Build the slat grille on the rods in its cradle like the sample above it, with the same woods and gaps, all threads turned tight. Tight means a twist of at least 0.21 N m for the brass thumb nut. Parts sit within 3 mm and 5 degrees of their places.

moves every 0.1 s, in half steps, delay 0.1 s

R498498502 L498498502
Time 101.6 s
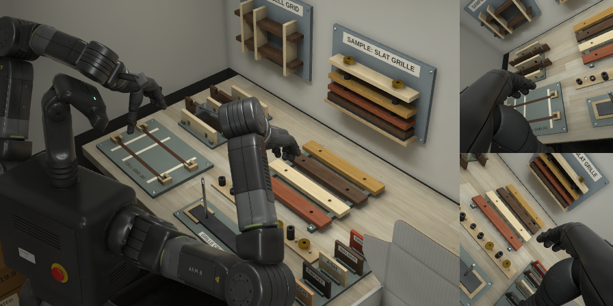C537 R506721524500600500555500584096t515488623i521606624m504606625r487607622l472604602e499722444 L438720576500600500445500416096t515512623i521394624m504394625r487393622l472396602e364681607

R498492502 L498494500e508500505
R496480500e506488500 L496480500e517498511
R496464498e506474498 L496464498e521490513
R496450498502500498500e500458496 L496452498500500498500e519480509
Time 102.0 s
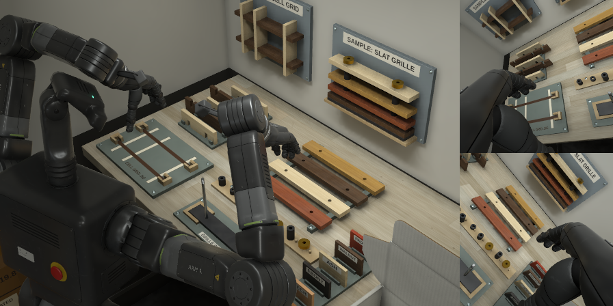C537 R506718524500600500555500584096t515488623i521606624m504606625r487607622l472604602e500719444 L438716576500600500445500417096t515512623i521394624m504394625r487393622l472396602e366680609

R496440500e492442493 L498442500e518474505
R498446502500500500500e494444494 L498448502e512470501
R500452504e496448494 L498454504e510468499
R500458504e498454494 L500460504e508468499
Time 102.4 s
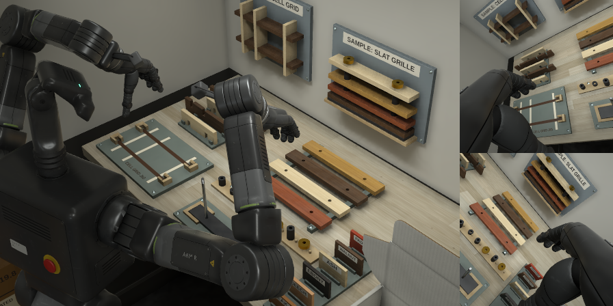C537 R506706523500600501555499584096t515488623i521606624m504606625r487607622l472604602e498707442 L438705576501600500445501416096t515512623i521394624m504394625r487393622l472396602e369674610

R500458504e496452494 L500458504e508468499
R500458504e496454494 L500458504e506468498
R500458504e496452496 L500458504e508468501
R500460504e500454496 L500462506e508470501
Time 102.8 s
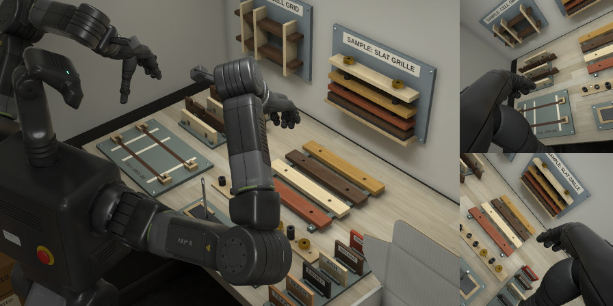C537 R506698523500600501555499584096t515488623i521606624m504606625r487607622l472604602e497696441 L438696576501600500445501417096t515512623i521394624m504394625r487393622l472396602e370667610

R500468506498500500500e504462498 L500470506500500502500e510472505
R502482506e506478500 L502482506e512486505
R502494506e506494500 Le510498505
L500500504
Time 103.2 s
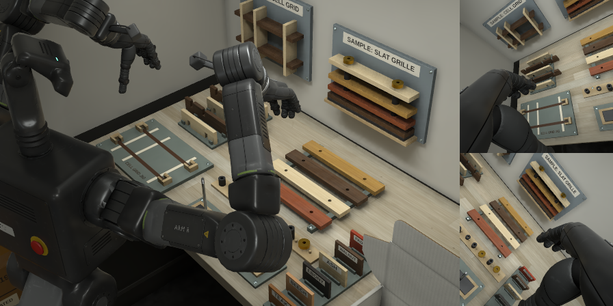C537 R506694524500600500555500584096t515488623i521606624m504606625r487607622l472604602e498691440 L438693576500600500445500417096t515512623i521394624m504394625r487393622l472396602e371664611

hold
hold
hold
B499497496
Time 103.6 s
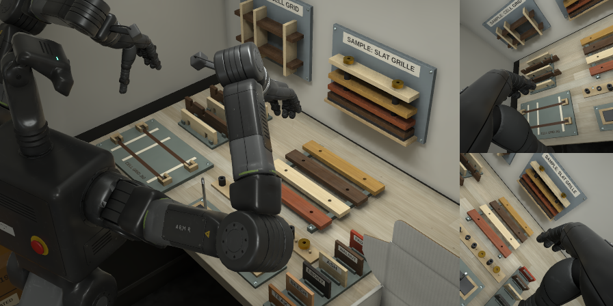C537 R506694524500600500555500584096t515488623i521606624m504606625r487607622l472604602e498691440 L438693576500600500445500417096t515512623i521394624m504394625r487393622l472396602e371664611

B498490483
B495480466
L504498494500500500500 B492471450
L507498490 B489464438
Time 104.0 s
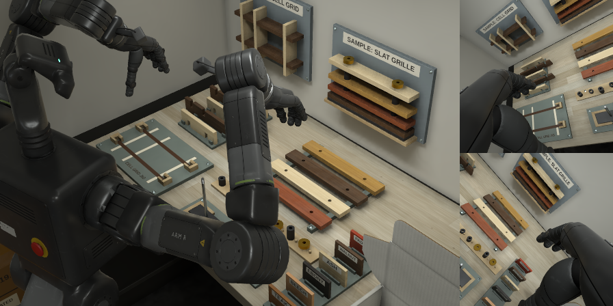C537 R511694510500600499562500579096t515488623i521606624m504606625r487607622l472604602e496691426 L447693568500600500438500422096t515512623i521394624m504394625r487393622l472396602e384664607

B488460433
B489461434
B490466441
B492473453
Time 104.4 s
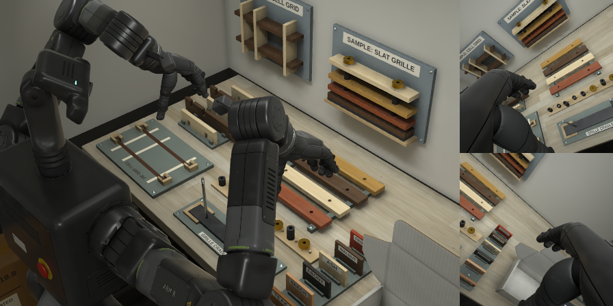C537 R519694471500600501576500565096t515488623i521606624m504606625r487607622l472604602e487691394 L468693540500600501424500435096t515512623i521394624m504394625r487393622l472396602e412664593

B495482469
B498492486
hold
hold
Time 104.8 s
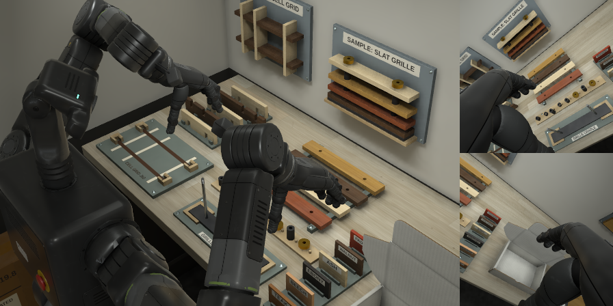C537 R518694461500600500579500561096t515488623i521606624m504606625r487607622l472604602e482690385 L471692532500600501420500439096t515512623i521394624m504394625r487393622l472396602e419664589

hold
hold
hold
hold
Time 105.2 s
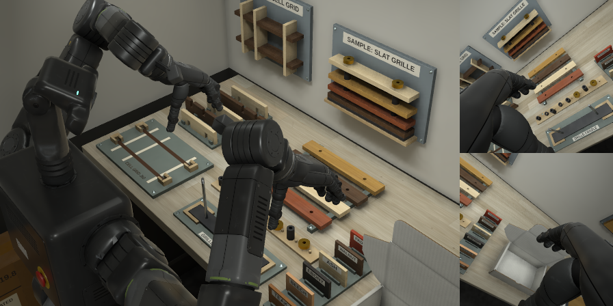C537 R518694462500600500579500561096t515488623i521606624m504606625r487607622l472604602e483691385 L471693534500600500421500439096t515512623i521394624m504394625r487393622l472396602e419664588

hold
hold
hold
hold
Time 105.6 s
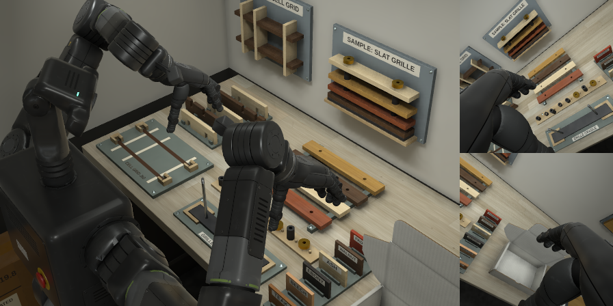C537 R518694462500600500579500561096t515488623i521606624m504606625r487607622l472604602e482691385 L471692533500600500421500439096t515512623i521394624m504394625r487393622l472396602e419664588

Lm500501500
Li498500500m500515500r500508501l500501501
Li496500500m500547485r500538496l502520507
Li495500500m501554465r502563471l505552498
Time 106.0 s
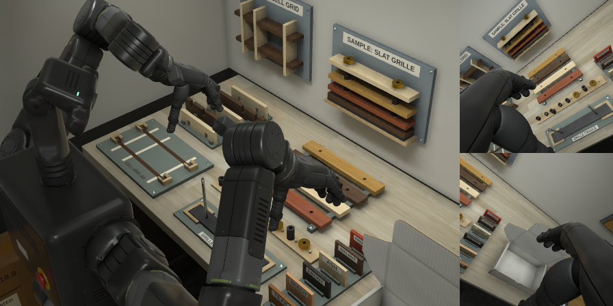C537 R518694461500600500579500561096t515488623i521606624m504606625r487607622l472604602e483691385 L471692533500600500421500439092t515512623i519394624m504416623r487408623l472401605e419664588

Lm502540454r502552450l507562471
Li498500500m502517465r502525452l505540452
Lr501504474l502512464
Ll500499483
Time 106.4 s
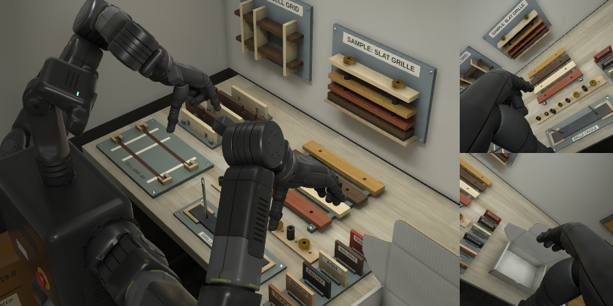C537 R518694461500600500579500561096t515488623i521606624m504606625r487607622l472604602e483691385 L471692533500600500421500439072t515512623i515395624m506456576r490460569l479462565e419664588

Lm500500499l500499496
Rm500499500 Lr500500499l500499497
Ri498500500m500485500r500492501l500499501
Ri496500500m500453485r500462496l502480507
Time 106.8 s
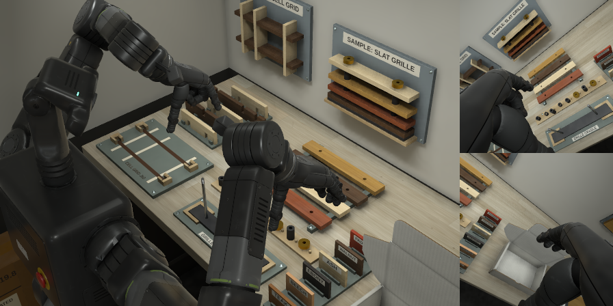C537 R518694461500600500579500561096t515488623i521606624m504602625r487605622l472604602e483691385 L471692533500600500421500439072t515512623i515394624m506457575r490460567l478461560e419664588

Ri495500500m501445465r502438471l505448498
Rm502460454r502448450l507438471
Ri498500500m502484465r503475452l505460452
Rr501496474
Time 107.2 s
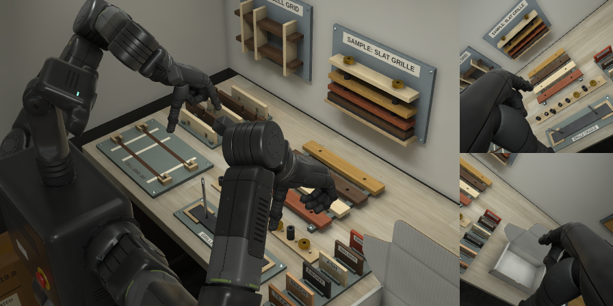C537 R518694461500600500579500561072t515488623i516604624m506545580r490540575l479538577e483691385 L471692533500600500421500439072t515512623i515394624m506457575r490460566l478460560e419664588

Rl500501483
Rr500500498l501500498
Rr500500499l501500498 L500500502
L500502500496500500500
L502508494490498501500e502502502
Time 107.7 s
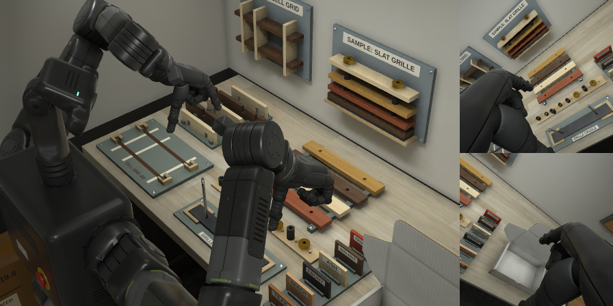C537 R518694461500600500579500561072t515488623i515606624m506544575r490540567l479538561e483691385 L471693533500600500421500439072t515512623i515394624m506457575r490460566l478460560e419664588

Rl500501499 L503514488482496503500e500504504
L503520482476492504500e500506506
L504526476468490506500e499508510
L504528468459488507500e499510514
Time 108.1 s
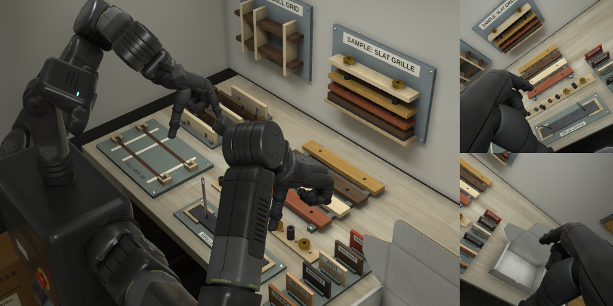C537 R518694461500600500579500561072t515488623i515606624m506544575r490540566l479539559e482691385 L472696529498599486423490437072t515512623i515394624m506457575r490460566l478460560e419666590

L502530462451482511500e499514516
L501528456445478514500e497516518
L501524452439472518500e497518520
L501516448430464524500e497520522
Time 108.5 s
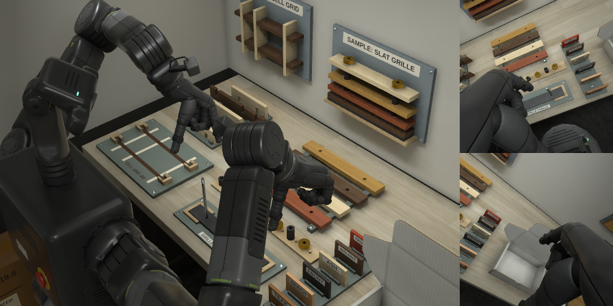C537 R518694461500600500579500561072t515488623i515606624m506544575r490540566l479539559e483691385 L472701520495590457432465436072t515512623i515394624m506457575r490460566l478460560e419668592

L503508448426456529500e494522524
L509498449422450535500e494522524
L517488453415444543500e494526526
L526478464413436550500e492526526
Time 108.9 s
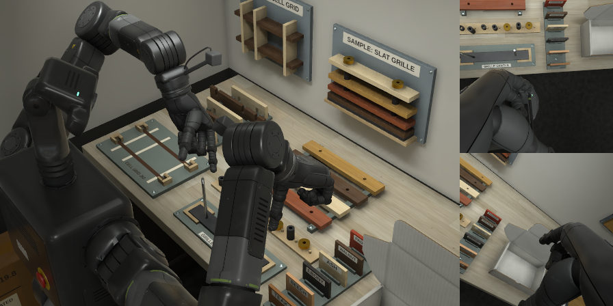C537 R518694461500600500579500561072t515488623i515606624m506544575r490540566l479539559e483691385 L474702505502549413467418453072t515512623i515394624m506457575r490460566l478460560e417673598

L539470479412432560500e492530528
L552466495407426568500e492534528
L567466514407422574500e490534527
L578474537407422580500e488534527
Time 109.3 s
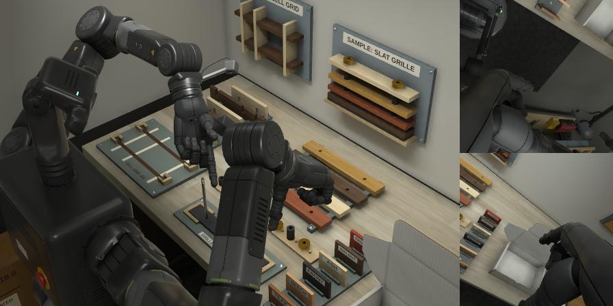C537 R518694461500600500579500561072t515488623i515606624m506544575r490540566l479539559e483691385 L485694501541497409520403512072t515512623i515394624m506457575r490460566l478460560e415679604

L586486562404422584500e486530525
L593502586402420586500
L591524604402418588500
L586546622402418588500
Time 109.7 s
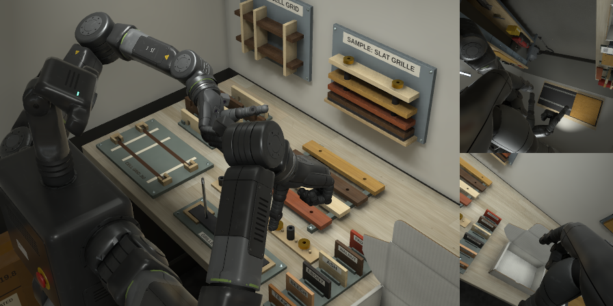C537 R518694461500600500579500561072t515488623i515606624m506544575r490540566l479539559e483691385 L505692516589490455537458583072t515512623i515394624m506457575r490460566l478460560e412686609

L575568633402418584500
L559588638405418580500
L541606641407418576500
L519618638411418570500e483528517
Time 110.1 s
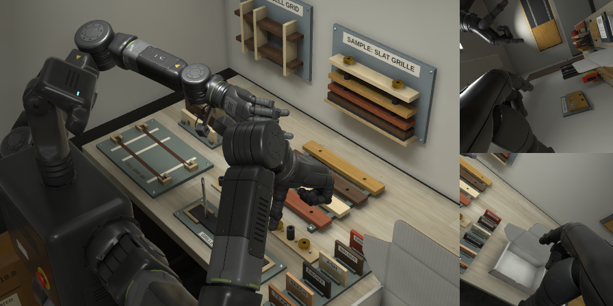C537 R518694462500600500579500561072t515488623i515606624m506544575r490540566l479539559e483691385 L520709546594535504484533593072t515512623i515394624m506457575r490460566l478460560e409693614

L499630634418416565500e485524513
L478630623426416557500e483522513
L461632612432418554500e483524513
L447624599441422548500e485524511
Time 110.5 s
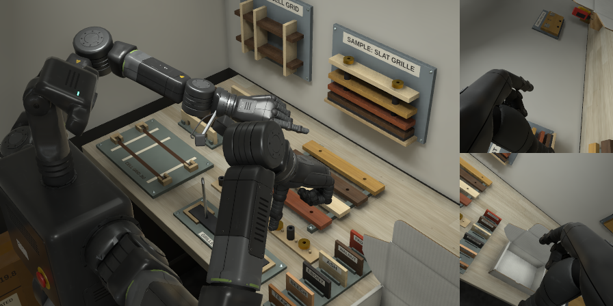C537 R518694462500600500579500561072t515488623i515606624m506544575r490540566l479539559e483691385 L517738573559579517421551535072t515512623i515394624m506457575r490460566l478460560e404699617

L439612582451426543500e489518507
L433602570459432539500e488512507
L432592558466438536500e492514505
L433576548472444530500e490512505
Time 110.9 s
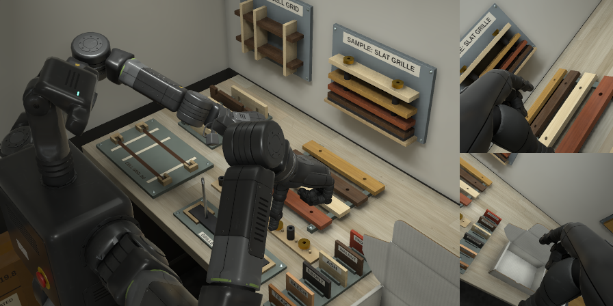C537 R518694462500600500579500561072t515488623i515606624m506544575r490540566l479539559e483691385 L503763589525597507407526475072t515512623i515394624m506457575r490460566l478460560e402703619

L438562536480454525500e492510503
L448548527487464521500e496508504
L459536521489472517500e498506502
L471522514493480512500
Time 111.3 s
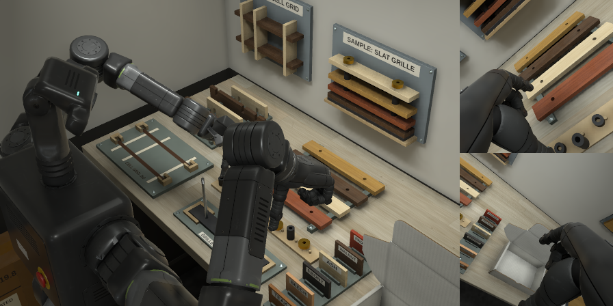C537 R518694462500600500579500561072t515488623i515606624m506544575r490540566l479539559e483691385 L491775596507600498417505444072t515512623i515394624m506457575r490460566l478460560e400705620

L484512507498488506500
hold
L500500502500500500500
hold
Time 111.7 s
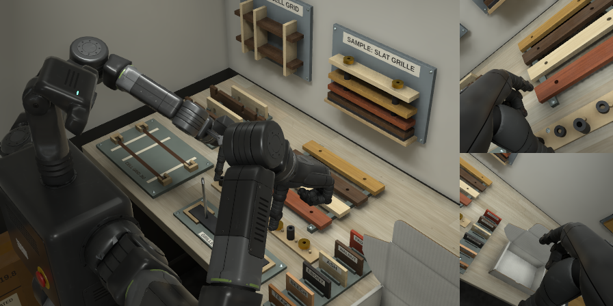C537 R518694462500600500579500561072t515488623i515606624m506544575r490540566l479539559e483691385 L488778597503600496421500438072t515512623i515394624m506457575r490460566l478460560e400705620

hold
hold
hold
L498496502
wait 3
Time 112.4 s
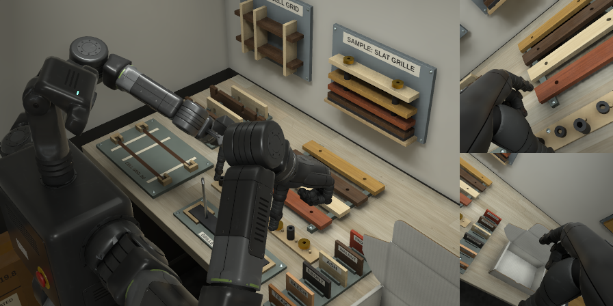C537 R518694462500600500579500561072t515488623i515606624m506544575r490540566l479539559e483691385 L488777597503600496421500439072t515512623i515394624m506457575r490460566l478460560e400705620

hold
R498500506502500502500
R495502512506500504500
R493506522511500509500
R490508531517500513500e504508500
R485510541523502520500e502508498
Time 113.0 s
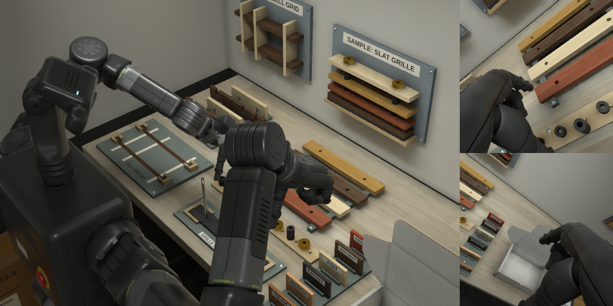C537 R517695464497600504579500561072t515488623i515606624m506544575r490540566l479539559e484692385 L488777597503600496421500439072t515512623i515394624m506457575r490460566l478460560e400705620

R481508551528502526500e506512498
R476508557534502532500e510516501
R472506564540504539500e512522501
R465500568543506547500e514526501
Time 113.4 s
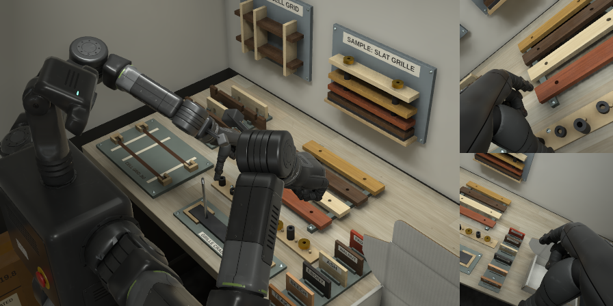C537 R513697474480595523580502560072t515488623i515606624m506544575r490540566l479539559e485694385 L488777597503600496421500439072t515512623i515394624m506457575r490460566l478460560e400705620

R463492572546508555500e516528501
R461482572548510565500e518528503
R463472570547512575500e520532503
R469464568548514587500e520532505
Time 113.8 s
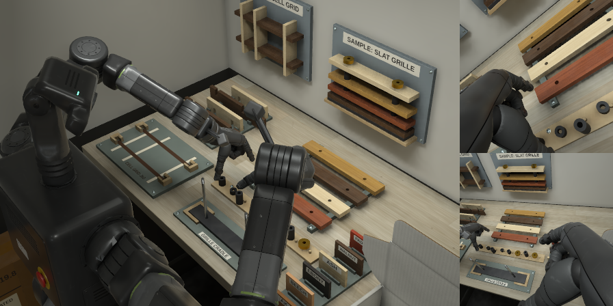C537 R504694491445563556580518558072t515488623i515606624m506544575r490540566l479539559e489700386 L488777597503600496421500439072t515512623i515394624m506457575r490460566l478460560e400705620

R480454565548516597500e522534507
R494446558545516605500e523536510
R511448551540516617500
R531454542536516625500
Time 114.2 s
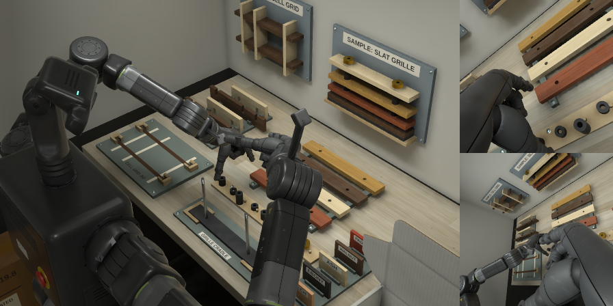C537 R500682505432494573561550561072t515488623i515606624m506544575r490540566l479539559e493708388 L488778597503600496421500439072t515512623i515394624m506457575r490460566l478460560e400705620

R550464537533516634500
R570482535529514640500
R586508532526512648500
R592534530522512652500
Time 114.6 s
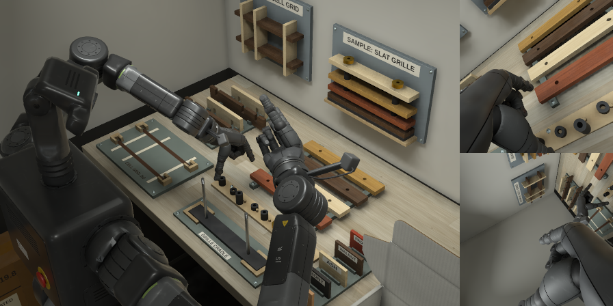C537 R514674512481430569505569572072t515488623i515606624m506544575r490540566l479539559e498716391 L488777597503600496421500439072t515512623i515394624m506457575r490460566l478460560e399705620

R590564532518510654500
R578592535516510655500
R562624538512510655500
R538646539508512655500
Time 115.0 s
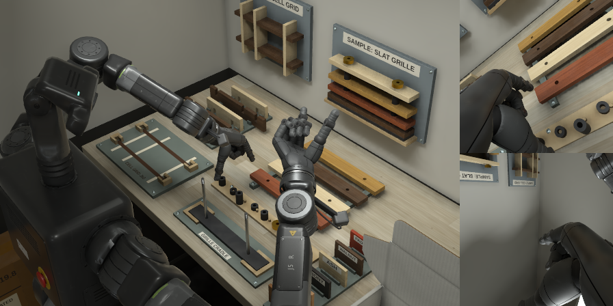C537 R536690518563448558450530581072t515488623i515606624m506544575r490540566l479539559e504724397 L488777597503600496421500439072t515512623i515394624m506457575r490460566l478460560e400705620

R510652535504514647500e527536540
R488632533505518633500e529528542
R472598532506520619500e533524550 L498498502
R462572532507522605500e534520556
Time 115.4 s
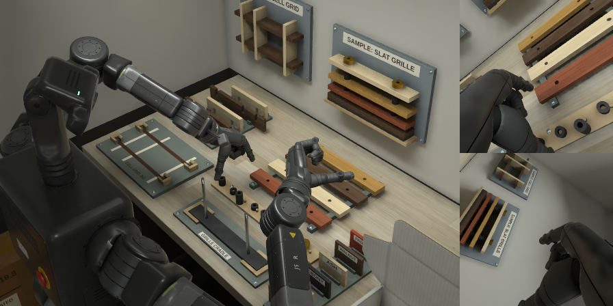C537 R538722525583526549458473586072t515488623i515606624m506544575r490540566l479539559e510731406 L488777597503600496421500439072t515512623i515394624m506457575r490460566l478460560e400705620

R454558531506524595500e536514558
R446548529504526588500e534508560
R440544522501526580500e530504560
R439540516497528572500e526500558
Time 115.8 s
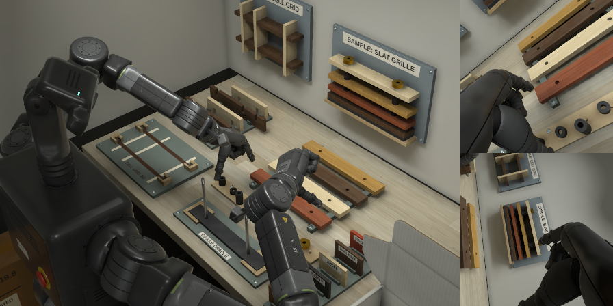C537 R528736531556573539499454589072t515488623i515606624m506544575r490540566l479539559e517733418 L488777597503600496421500439072t515512623i515394624m506457575r490460566l478460560e399705620

R439538512494530566500e526496560
R441530506492532558500e522492562
R444526502489532549500e522490558
R448522497487532543500e518486555
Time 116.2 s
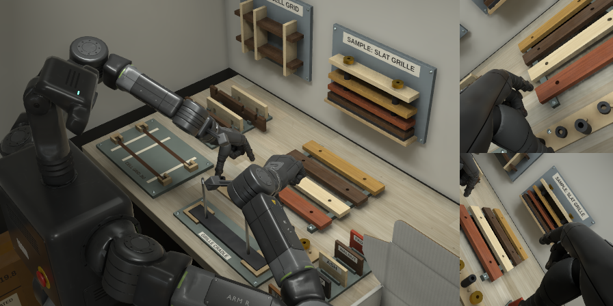C537 R514745533525593526537466586072t515488623i515606624m506544575r490540566l479539559e522732430 L488778597503600496421500439072t515512623i515394624m506457575r490460566l478460560e399705620

R454518493488530535500e515484549
R461514489488530529500e513484543
R465510488488528523500e511482541
R471508488489526517500e507482543
